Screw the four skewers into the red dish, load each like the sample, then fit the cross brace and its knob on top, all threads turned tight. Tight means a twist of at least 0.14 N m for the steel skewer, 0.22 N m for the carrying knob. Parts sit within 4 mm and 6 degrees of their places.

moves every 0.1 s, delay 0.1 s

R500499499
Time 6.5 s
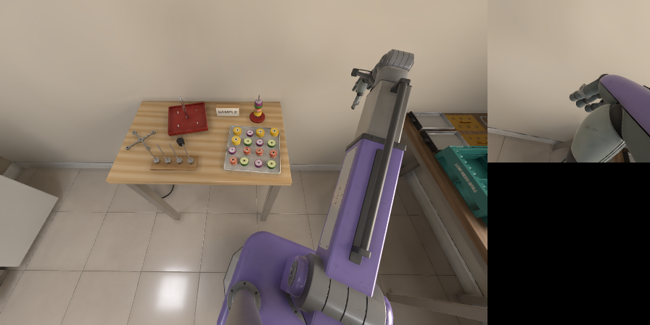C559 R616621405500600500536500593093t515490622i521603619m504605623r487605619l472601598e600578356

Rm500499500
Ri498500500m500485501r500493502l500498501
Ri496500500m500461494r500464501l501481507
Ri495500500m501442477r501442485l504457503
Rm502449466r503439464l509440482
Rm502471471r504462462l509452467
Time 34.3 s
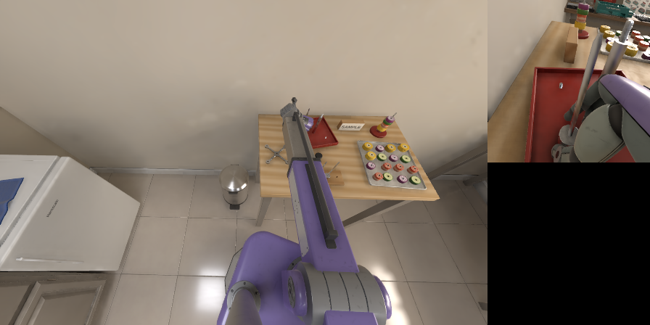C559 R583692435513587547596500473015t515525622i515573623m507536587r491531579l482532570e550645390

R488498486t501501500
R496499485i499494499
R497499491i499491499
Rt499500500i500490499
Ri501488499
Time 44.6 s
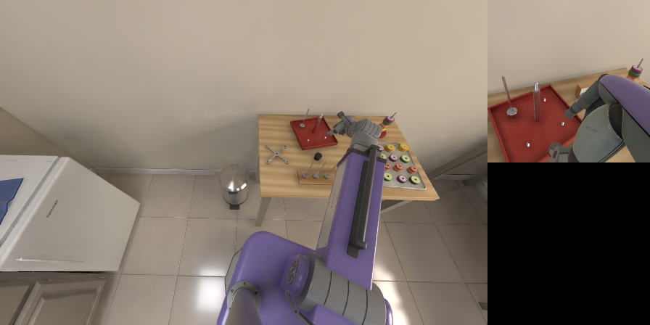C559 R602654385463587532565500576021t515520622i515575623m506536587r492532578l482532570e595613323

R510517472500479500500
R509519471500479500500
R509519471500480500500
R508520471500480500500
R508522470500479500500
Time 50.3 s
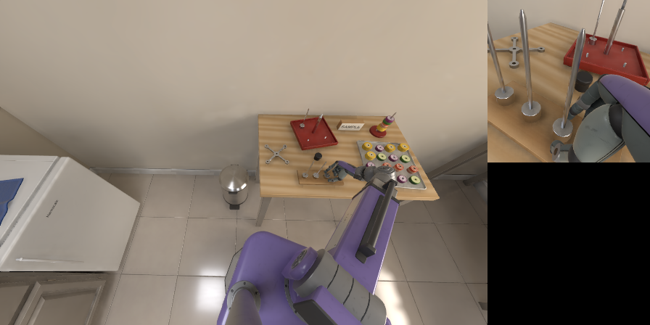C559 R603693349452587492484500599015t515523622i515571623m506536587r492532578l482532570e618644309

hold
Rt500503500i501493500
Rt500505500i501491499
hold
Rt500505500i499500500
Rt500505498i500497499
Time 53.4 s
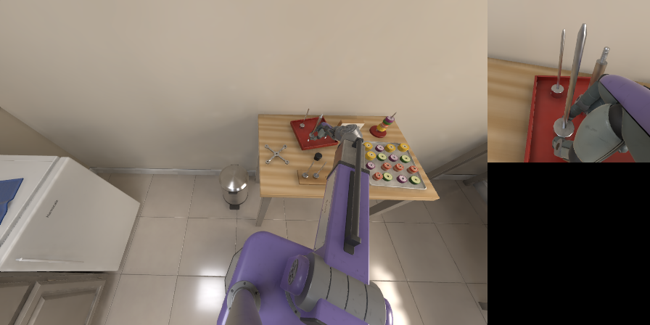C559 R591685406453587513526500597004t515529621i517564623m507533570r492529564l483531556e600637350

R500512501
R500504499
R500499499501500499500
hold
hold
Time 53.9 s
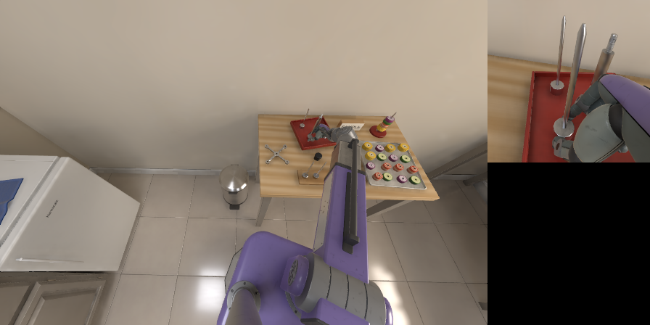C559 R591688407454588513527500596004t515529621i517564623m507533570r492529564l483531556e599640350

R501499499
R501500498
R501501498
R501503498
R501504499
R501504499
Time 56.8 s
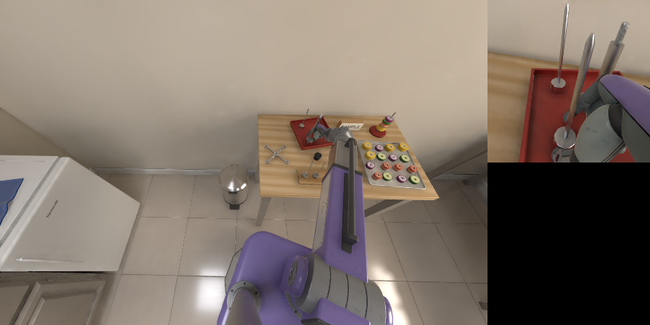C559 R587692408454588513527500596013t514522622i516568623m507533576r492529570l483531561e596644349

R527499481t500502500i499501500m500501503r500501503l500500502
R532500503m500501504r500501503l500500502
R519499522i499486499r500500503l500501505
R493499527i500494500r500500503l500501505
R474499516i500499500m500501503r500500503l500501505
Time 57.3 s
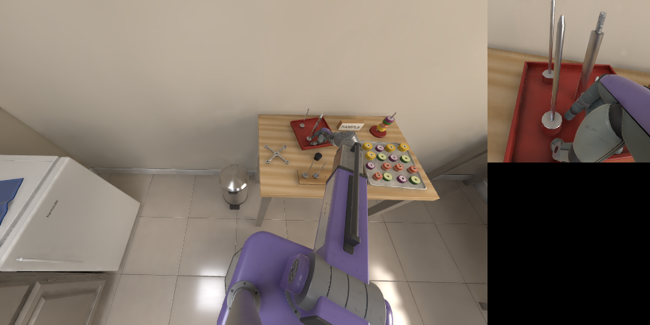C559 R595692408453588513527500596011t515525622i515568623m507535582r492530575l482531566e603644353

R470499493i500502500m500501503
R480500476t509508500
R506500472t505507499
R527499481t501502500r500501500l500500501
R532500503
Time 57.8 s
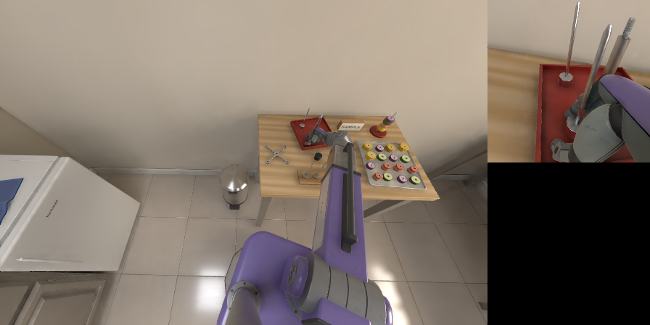C559 R591692402454588513527499596017t516526622i515580623m507536586r492531578l482532569e600644346

R520499521t499499500i499487499
R493499527i500495500m500501501
R473499516i500499500
R470499492i500502500l500501501
R480501476t508508500
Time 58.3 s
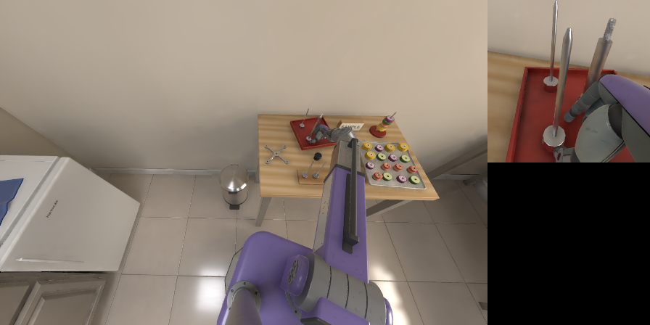C559 R590692410453588513526500596020t509517622i515569623m507536586r492532578l482532570e597644353

R506500472t505507499
R527499482t501502500
R532500503i500491500
R519499522t499499500i500487499
R493499527i500495500
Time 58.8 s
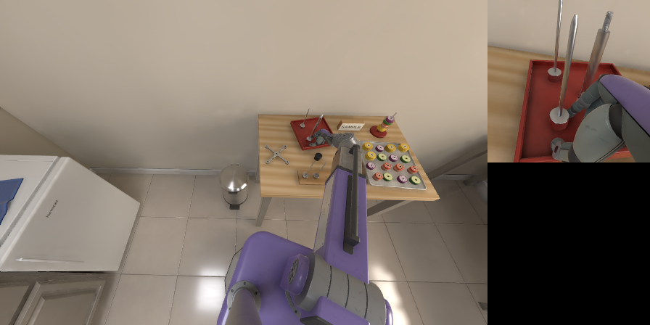C559 R595692406453588513527500596012t515525622i515570623m507536586r492532578l482533570e604644350

R473499517i500500499
R470498493i500502500
R479500475t510507500
R506500471t506507500
R527499482t501502500
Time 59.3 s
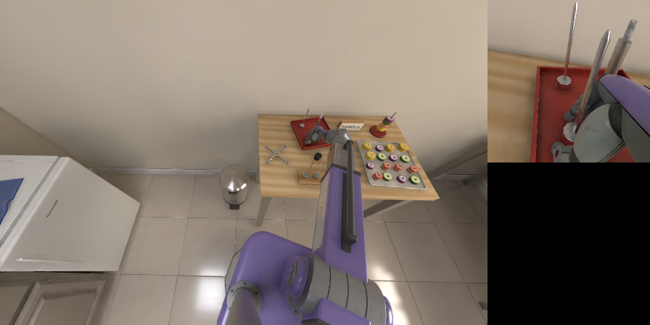C559 R587692404454588513527500596016t515524622i515573623m507536586r492532578l482533570e597644347

R532500503i499492499
R519499521i500487499
R493499527i500495500
R474499517i500500501
R470499493
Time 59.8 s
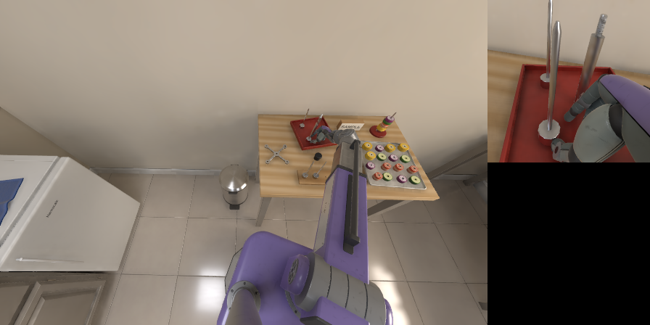C559 R592692410454588513526500596019t507518622i515569623m507537586r492532578l482533570e600644354

R480500476t509508500
R506500472t506507499i500501500
R527499481t501502500
R532500503i499492499
R520499521t499499500i500488499
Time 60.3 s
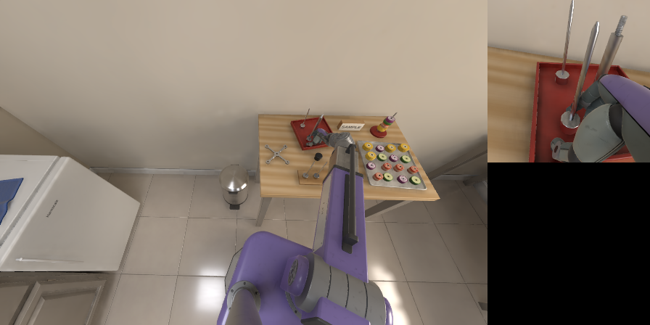C559 R593692402454588513527500596016t516526622i515577623m507537586r492532578l482533570e602644346

R493499527
R473499517i500500501
R470499493
R480500475t510508500
R506500471t506507500
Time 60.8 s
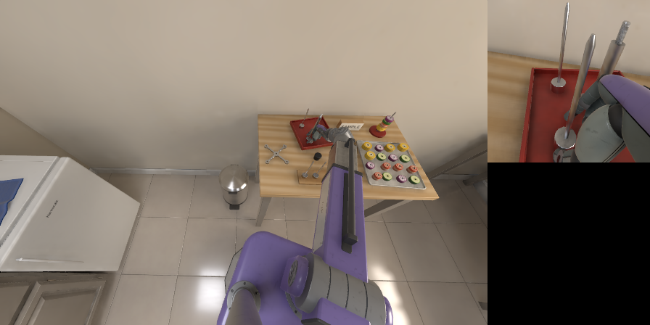C559 R587692406454588513527500596014t515523622i515570623m507537587r492532578l482533570e596644349

R527499482t501502500
R532500504t499500500
R520498521i499487499
R493499526i500495500
R473499516i500499500
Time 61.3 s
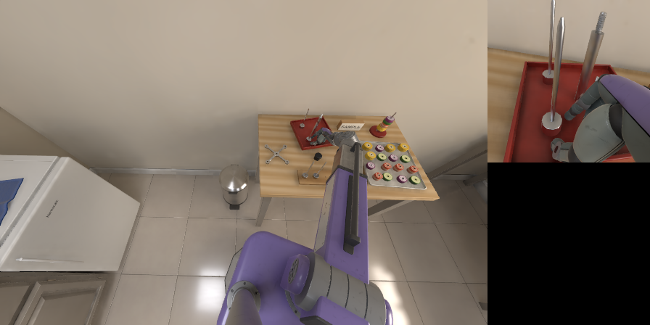C559 R595692409454588513527500596014t513523622i515568623m507537587r492532578l482533570e603644353

R470499493i500502500
R480500476t509508500
R507500472t505507499
R527499482t501502500
R532500504i500491500
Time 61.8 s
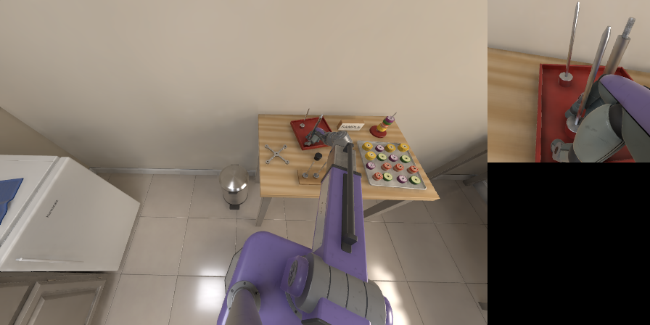C559 R591692402454588513527500596017t516526622i515580623m507537587r492532578l482533570e600644346

R519499522t499499500i500487499
R493499527i500495500
R473499516i499500500
R470499492i500502500
R479500476t510508500
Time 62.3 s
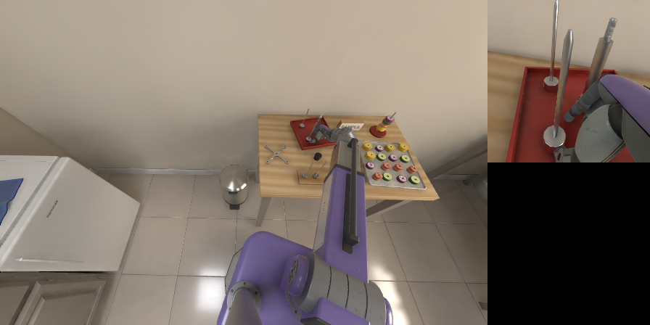C559 R590692410453588513526500596020t508517622i515569623m507537587r492532578l482533570e597644353

R499500476t506507500
R513499486t501502500
R515500495
Rt499499500i499490499
Ri499488499
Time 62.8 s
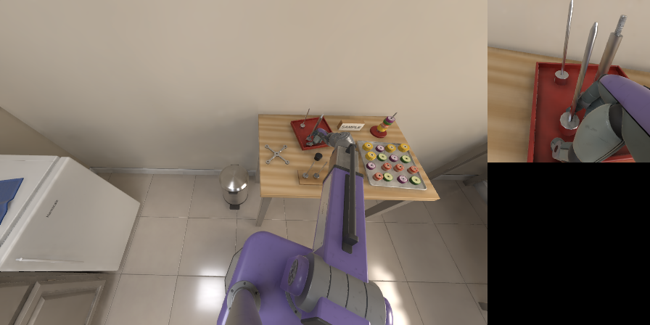C559 R590692403454588513527500596016t516526622i515578623m507537587r492532578l482533570e599644346

Ri500487499
Ri501486499
Ri502485499
R504499495i502483498
R511499491i502482498
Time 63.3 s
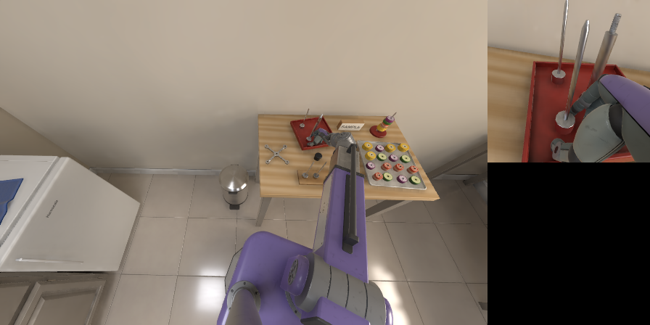C559 R591692403454588513527500596016t515525622i514577623m507537587r492532578l482533570e599644346

R516499498i503481498
R515498516i503482498
R502499527t498498500
R481499524t499499500i499503500
R471499504i499510502
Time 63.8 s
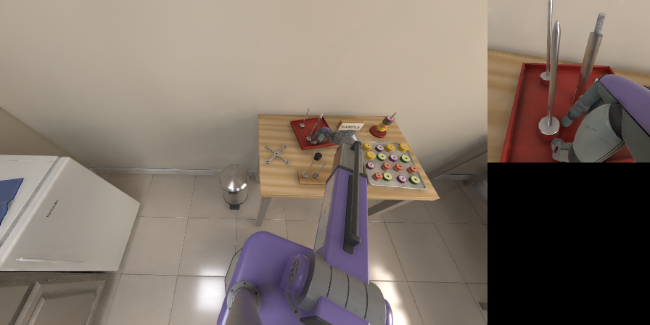C559 R593692410454588513527500596013t509519622i517558621m507537587r492532578l482533570e602644353

R473499482t506506500i498511502
R493500472t508510499i499507501
R518499474t503504499
R531500493t500501500i500497500
R529500513i499489499
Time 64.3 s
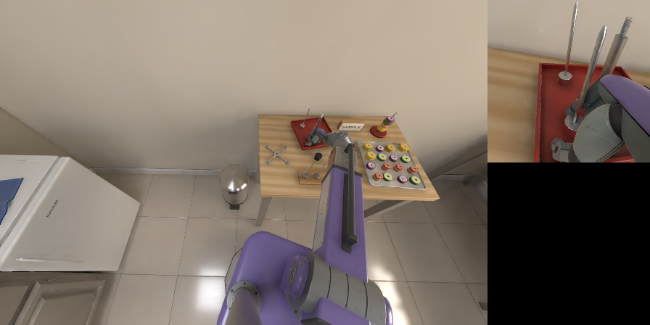C559 R591692402454588513527499596017t516526621i515580623m507537587r492532578l482533570e601644346

R507499526i500490499
R481499523i500498500
R470499505i500501500
R473500482t507506500
R493500472t509509499i500501500
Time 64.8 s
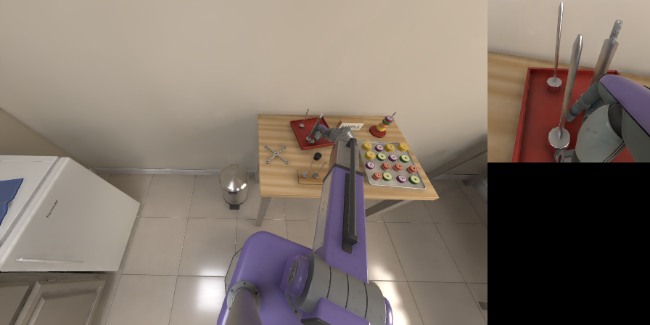C559 R588692409454588513526500596018t511520622i515569623m507537587r492532578l482533570e597644351

R518499474t503504499
R531499493t500501500
R528499515i499487500
R507499526t499499500i500488499
R481499523i500497500
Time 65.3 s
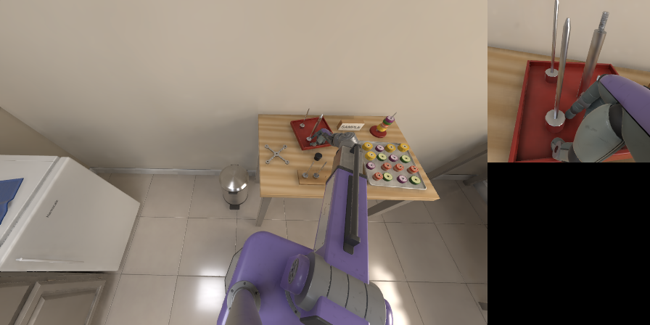C559 R595692408453588513527500596012t515526622i515569623m507537587r492532578l482533570e603644352

R470499504i500501500
R473499483
R491501473t511509500
R518499475t503504500
R531500492t500501500
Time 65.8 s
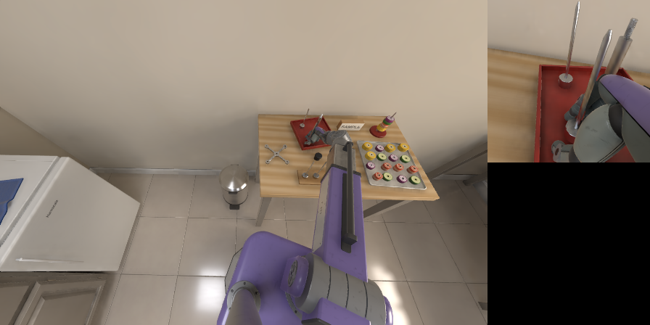C559 R589692403454588513527499596017t516526622i516580623m507537587r492532578l482533570e598644346

R529500513i499489499
R510499523i500490499
R491499518i500498500
R484499506i500501500
R488499501
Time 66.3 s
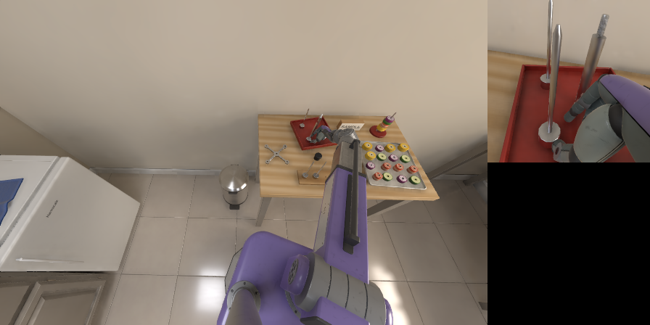C559 R594692409454588513527500596013t509524621i515568623m507537587r492532578l482533570e602644353

Rt508502501i500501500
Rt510505500
Rt511506500
R497500499t512507500
R496500495t512508500
R495500490t508505500i500499500
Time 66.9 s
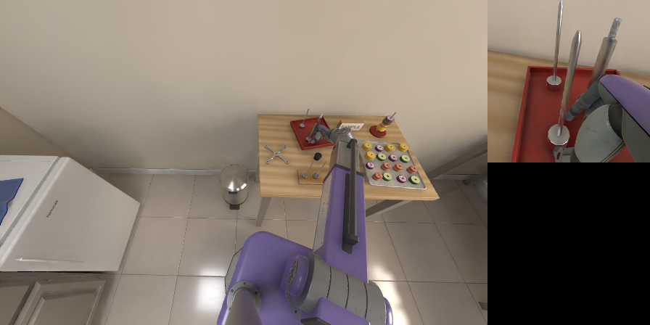C559 R592692409454588513526500596018t512520622i515570623m507537587r492532578l482533570e600644352

R496499491t503503499i500496500
Rt497500499i500496500
Ri501495500
Rt499505499i501495499
Rt501519495i503482496m500499497r500499497l501499498
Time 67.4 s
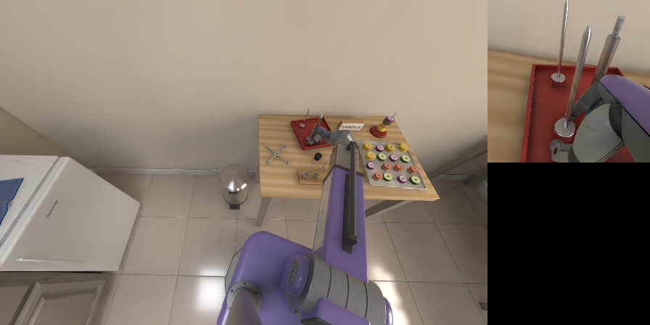C559 R591692406454588513527500596012t515524622i515567623m507537587r492532578l482533570e599644350

Rt503532488i505468489m500498496r500499496l501499496
Rt505537481i508459481m500498496r500499496
R500499498500501500500m500498496r500499496l502499496
R500498498500506500500t505537480i508458480m500498496r500499496l502500496
R500498497500511500500m500499496r500499496l501500496
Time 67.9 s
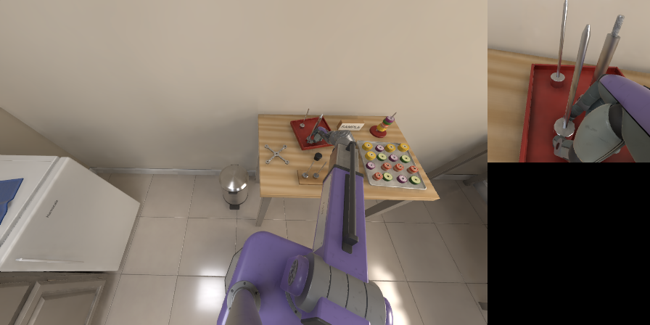C559 R591692406454588515530500596004t515530621i515565622m507534581r492530573l483531564e598644349

R500498497500514500500m500499496r500499496l501499496
R500498497500515500500m500499496r500499496l500499496
R500498497500516500500t507535481m500499496r500499496l500500496
R501498497501515500500t508535481m500499496r500499496
R501498498501510500500m500499496r500500496
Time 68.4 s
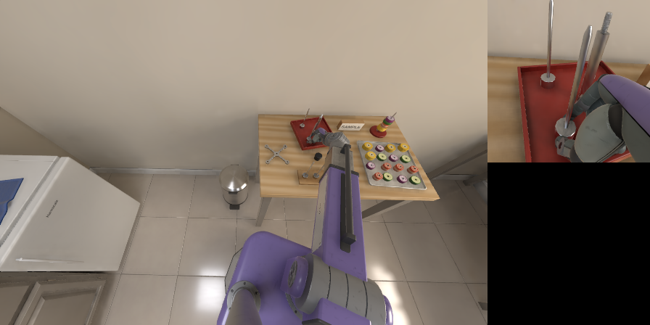C559 R590692406459587525552500586003t512531620i516566623m507532575r492529567l483531558e591644345

hold
Rt510535481m500500497r500500497l501500499
hold
hold
R502499498500505500500
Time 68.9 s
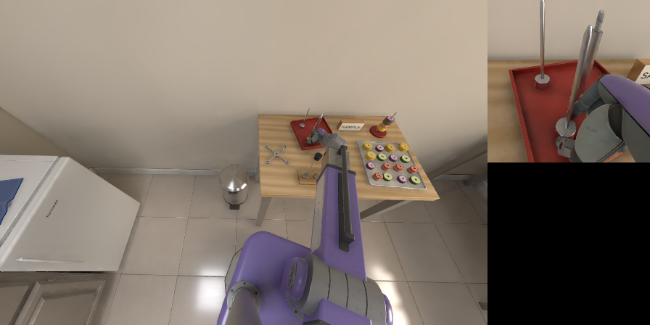C559 R590692406460587527555500584003t512531621i516566623m507532571r492528564l484531556e589644345

R501499497500509500500
R501498497500512500500
R501498498500511500500t511535481i508458481m500500499l500500501
R501498498500508500500
hold
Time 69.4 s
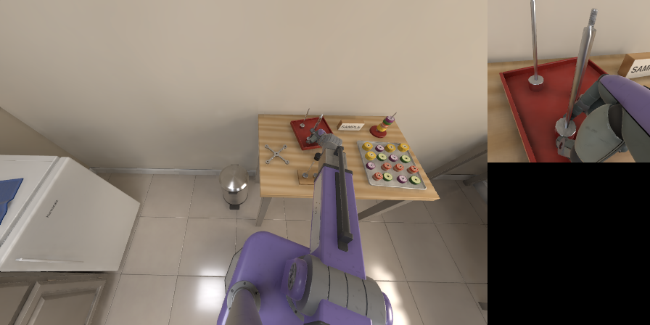C559 R590692406464587532566500575003t512531620i516566623m507532570r492528564l483531556e585644344

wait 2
Rt507519493i503477494
R502498498t500501500i500501500r500500501
R502497498t500499500r500500501
Rr500500499
R501497498t501500499i500501500r500500499
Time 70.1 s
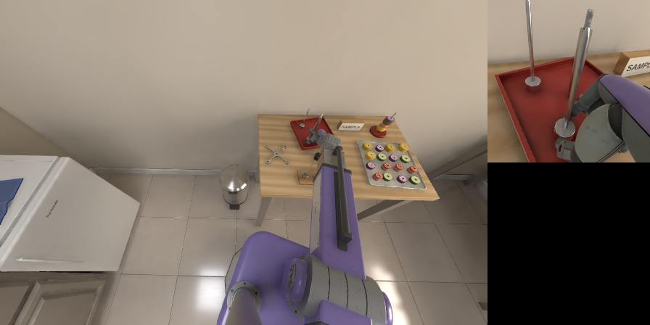C559 R591692406464587533567500574007t511528621i516568623m507532570r493528565l483531557e584643344

R501496498
R502489497500499500500t501496500i500504500m500500501r500500501
R504483494500498500500t502490500i499509499m500500503r499501506l500499505
R506480484500492500500t502491501i499509500m500502511l499500509
R507482473500487500500t502495501i499505500m500501508l499500506
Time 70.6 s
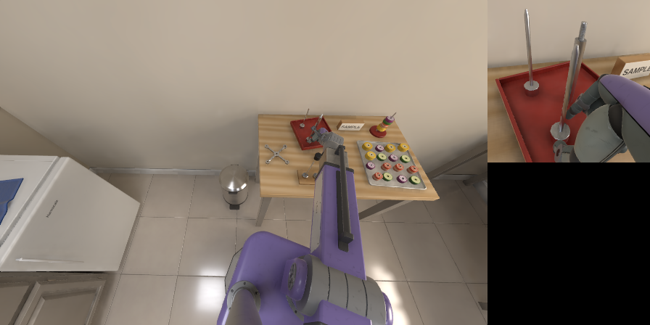C559 R592687403463588531564500577018t513521621i515576623m507532574r492529570l483530561e586639341

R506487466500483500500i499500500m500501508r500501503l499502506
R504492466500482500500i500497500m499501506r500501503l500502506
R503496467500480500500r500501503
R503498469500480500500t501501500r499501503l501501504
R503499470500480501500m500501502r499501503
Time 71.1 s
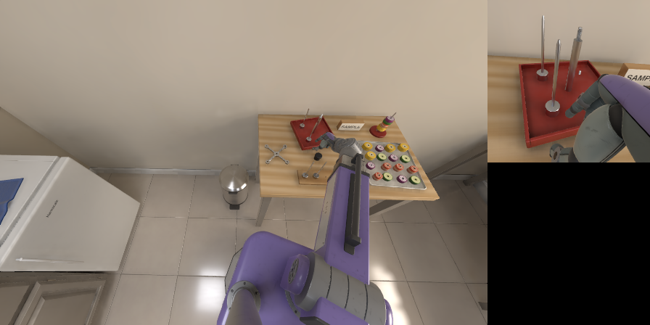C559 R594683386455588517535499594020t515520622i515575623m506534584r491531576l482532569e596636329

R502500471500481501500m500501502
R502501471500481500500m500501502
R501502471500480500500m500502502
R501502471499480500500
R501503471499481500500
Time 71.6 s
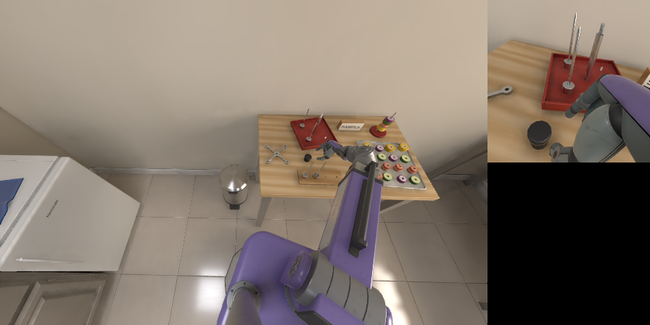C559 R594684371452588502503499600020t515520622i515575623m506536587r491531578l482532570e606636322

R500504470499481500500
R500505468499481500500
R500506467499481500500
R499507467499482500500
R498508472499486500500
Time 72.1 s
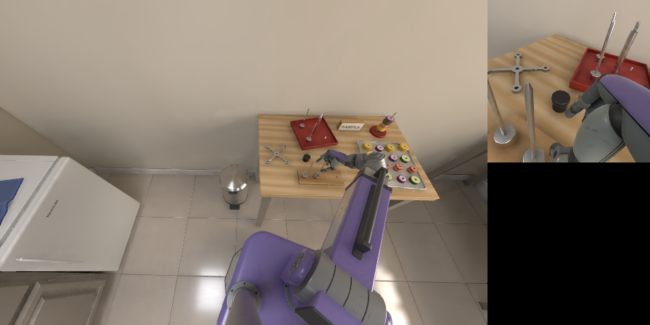C559 R594686357453588489475499597020t515520622i515575623m506537587r491531578l482532570e612638317

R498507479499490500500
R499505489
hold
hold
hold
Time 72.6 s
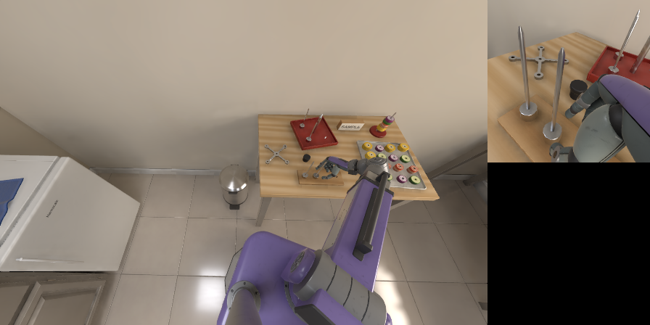C559 R593688351455588484467500594020t515520622i515575623m506537587r491531578l482532570e613640315

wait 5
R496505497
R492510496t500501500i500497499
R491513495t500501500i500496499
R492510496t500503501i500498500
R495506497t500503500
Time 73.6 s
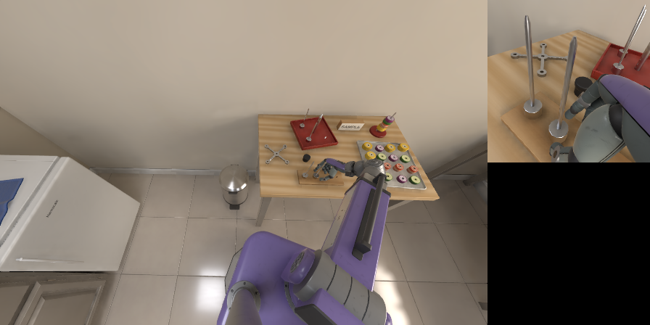C559 R590693350455588484467500594018t515521622i515571623m506537587r491531578l482532570e610643314

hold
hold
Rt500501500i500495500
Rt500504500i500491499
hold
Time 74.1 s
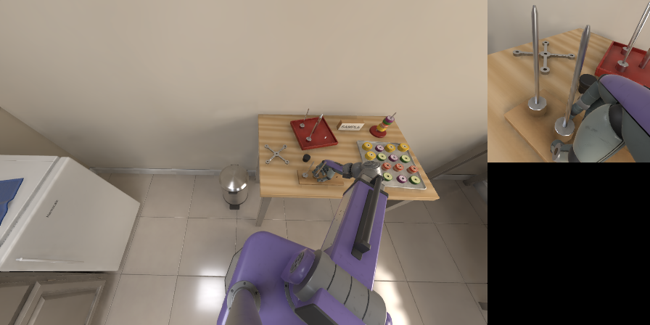C559 R590693350455588484467500594013t515525622i515568623m506537587r491531578l482532570e610644314

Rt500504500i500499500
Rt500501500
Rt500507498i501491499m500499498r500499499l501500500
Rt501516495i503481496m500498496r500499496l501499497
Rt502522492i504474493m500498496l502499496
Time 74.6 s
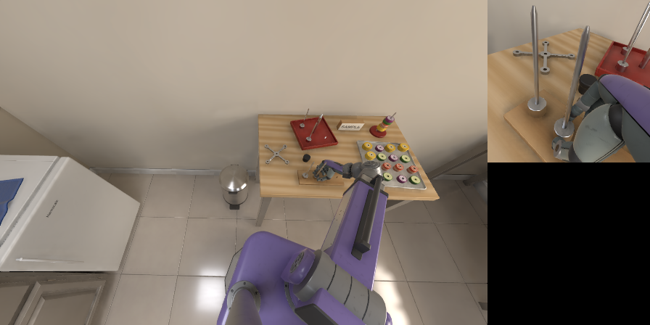C559 R590693350455588484467500594007t515528622i515565623m506536585r491531577l482532569e610644314

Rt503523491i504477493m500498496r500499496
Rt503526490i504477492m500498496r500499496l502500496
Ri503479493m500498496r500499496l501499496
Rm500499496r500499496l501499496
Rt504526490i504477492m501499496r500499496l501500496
